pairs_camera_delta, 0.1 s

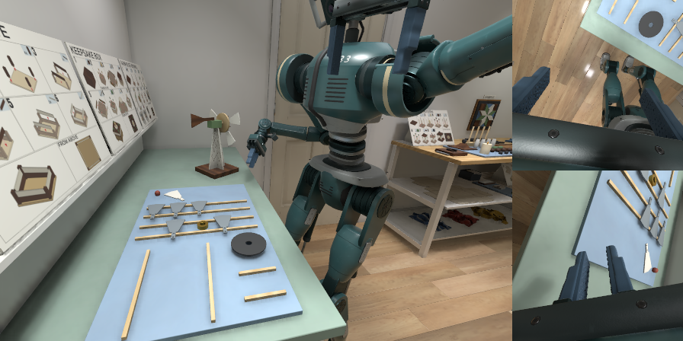R -25 -32 1033, -31 85 -42, -36 -52 -78, 22. L 165 -161 362, -4 94 35, -48 -32 81, 110. Base. Camera 1209, 4 -94 -34

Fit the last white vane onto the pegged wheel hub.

R: position x=-35 y=+32 z=-40 rotation rx=+4.8 ry=+3.0 rz=-6.3 | L: position x=+0 y=+0 z=+0 rotation rx=+0.1 ry=+0.0 rz=+0.0
